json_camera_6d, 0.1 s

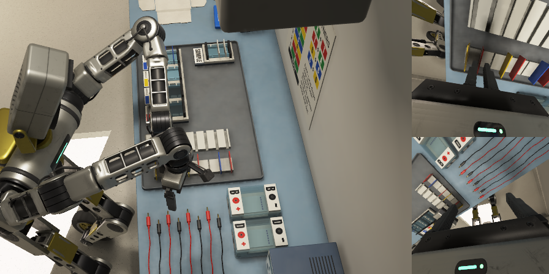R -69 132 1393, 0 56 83, -29 79 -54, 110. L -133 72 1736, 0 56 83, 99 -9 6, 15. Base. Camera 1559, 0 -56 -83
{"right": {"position": [-0.069, 0.132, 1.393], "rotation": [0.958, 0.236, -0.160, -0.285, 0.793, -0.539], "gripper": 0.110}, "left": {"position": [-0.133, 0.072, 1.736], "rotation": [-0.111, -0.826, 0.552, 0.994, -0.090, 0.065], "gripper": 0.015}, "base": [0.000, 0.000, 0.000]}

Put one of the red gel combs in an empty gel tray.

{"right": {"position": [-0.069, 0.132, 1.393], "rotation": [0.958, 0.236, -0.160, -0.285, 0.793, -0.538], "gripper": 0.110}, "left": {"position": [-0.132, 0.083, 1.745], "rotation": [-0.113, -0.821, 0.560, 0.994, -0.093, 0.064], "gripper": 0.015}, "base": [0.000, 0.000, 0.000]}
